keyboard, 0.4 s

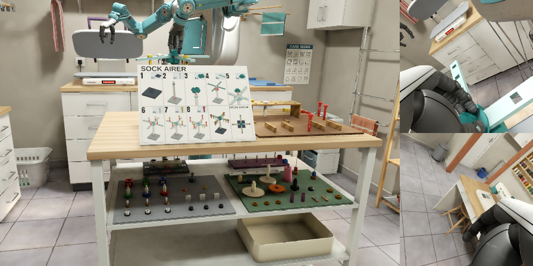R -546 -27 1863, -3 100 -4, -59 -5 -81, 27, tips 15 18 124, 15 76 125, 6 44 75. L -109 15 1473, 0 100 0, 57 0 -82, 17, tips 20 -33 123, 23 -62 124, 6 -69 124. Base. Camera 1208, 1 27 96, 100 -2 0

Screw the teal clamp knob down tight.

R> x1 L> r1 e36 x17 thumb 1 -2 -1 index 0 1 0 middle 0 0 1
